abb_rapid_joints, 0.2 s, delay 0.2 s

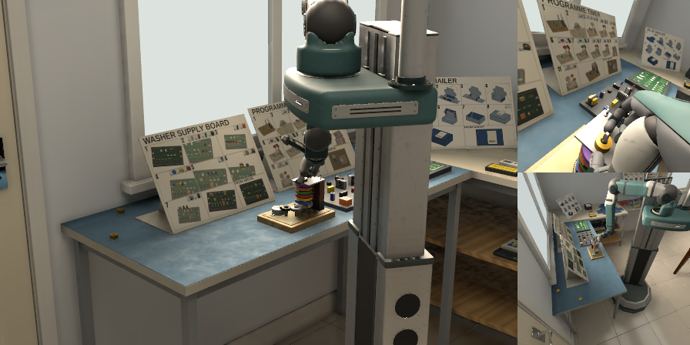R joints 103 83 101 -48 36, -24 -504 897, 30 -30 -91, -66 -75 3, 19, tips 17 23 107, 18 69 107, 6 44 69. Torso joints 943. Base. Camera 556 1599 1625, -20 -93 -31, -98 21 -1
MoveAbsJ [103.1,82.7,100.7,-48.4,36.3], vmax, fine, tool0;
g_MoveTo 19.0;
Set_thumb [17.0,22.6,106.8];
Set_index [17.5,68.8,107.3];
Set_middle [6.4,44.3,69.5];
Set_torso [943.4];
Set_base [0.0,0.0,0.0];

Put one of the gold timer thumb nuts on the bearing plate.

MoveAbsJ [103.1,76.5,106.4,-48.0,36.3], vmax, fine, tool0;
g_MoveTo 16.2;
Set_thumb [17.0,24.6,105.8];
Set_index [17.6,68.9,107.1];
Set_middle [6.4,43.8,74.3];
